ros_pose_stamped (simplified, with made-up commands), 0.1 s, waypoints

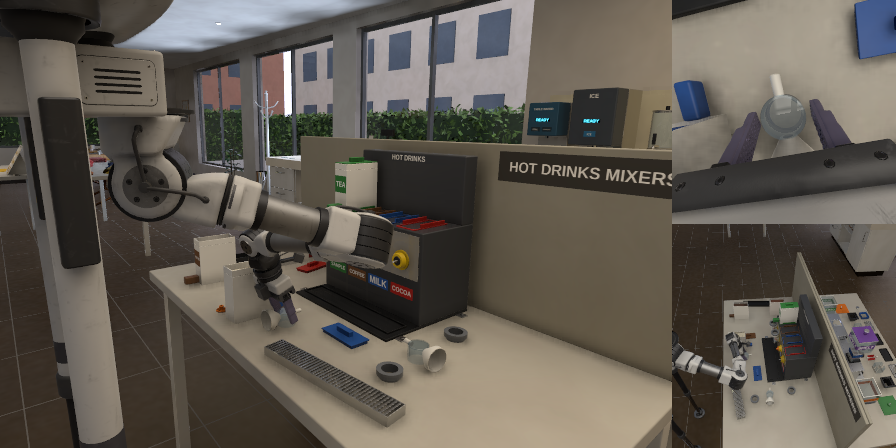R 600 239 768, 34 2 -94, 5 -100 0, 59. Base. Camera 58 -710 1246, 58 78 -21, 80 -60 0
pose: {position: {x: 0.6001, y: 0.2393, z: 0.7684}, orientation: {x: -0.984, y: -0.026, z: -0.174, w: 0.003}}
gripper: {position: 0.0594}
base: {forward: 0.0000, left: 0.0000, turn_left: 0.000}

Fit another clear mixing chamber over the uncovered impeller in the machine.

pose: {position: {x: 0.6001, y: 0.2393, z: 0.7664}, orientation: {x: -0.984, y: -0.019, z: -0.176, w: 0.003}}
gripper: {position: 0.0194}
base: {forward: 0.0001, left: -0.0003, turn_left: 0.000}
